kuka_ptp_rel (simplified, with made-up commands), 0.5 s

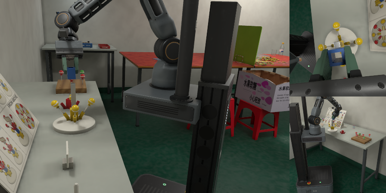R joints -40 21 109 39 60 63, 316 345 213, -39 38 -84, 72 70 -1, 28. Torso joints 515. Base. Camera -281 1031 394, 38 -88 -30, -91 -41 5

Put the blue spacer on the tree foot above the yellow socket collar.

PTP_REL {A1 -1.36, A2 -0.05, A3 0.93, A4 0.78, A5 -1.77, A6 -0.01}
GRIP(22.8)
